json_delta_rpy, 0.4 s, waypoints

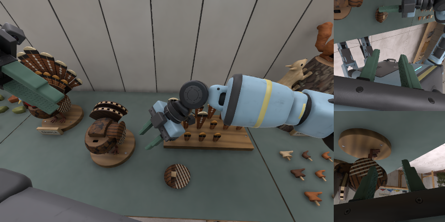R 405 133 119, -34 61 -72, -72 -66 -21, 45. L 324 257 324, -1 -70 -71, 4 -71 70, 35. Base. Head 13 46. Camera 206 19 474, 68 16 -72, 23 -97 0

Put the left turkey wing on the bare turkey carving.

{"right": {"position": {"x": -9.8, "y": -21.5, "z": -4.1}, "rotation": {"roll": -1.6, "pitch": -23.4, "yaw": 27.9}}, "left": {"position": {"x": 0.6, "y": -0.5, "z": -0.7}}, "base": {"forward": 0.5, "left": 0.2, "turn_left": 0.0}, "head": {"pan": 0.1, "tilt": 0.0}}
